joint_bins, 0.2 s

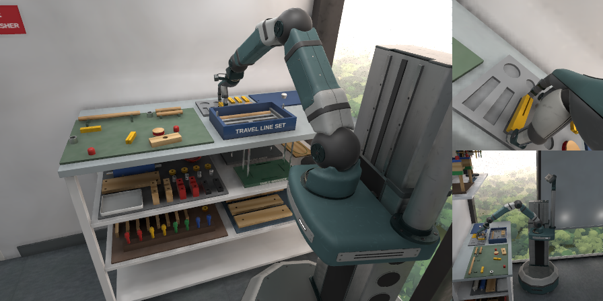R joints 71 35 86 22 9, 298 -623 34, 9 2 -100, 21 -98 0, 46, tips 15 5 124, 15 88 125, 7 45 63. Torso joints 472. Base. Camera 378 573 460, -7 -87 -49, -100 8 1

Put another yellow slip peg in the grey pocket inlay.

128 129 128 127 129 81 128 128 128 128 128 128 128 128 128 128 128 128 128
